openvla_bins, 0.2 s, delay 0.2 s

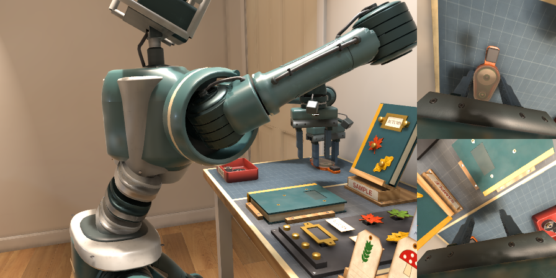R 278 37 909, 6 98 20, -99 4 11, 57. L 374 71 1099, 6 98 20, -97 11 -22, 54. Base. Camera 331, -5 -98 -20

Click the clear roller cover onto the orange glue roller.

128 128 128 128 128 128 133 128 125 127 128 128 128 246 128 128 128
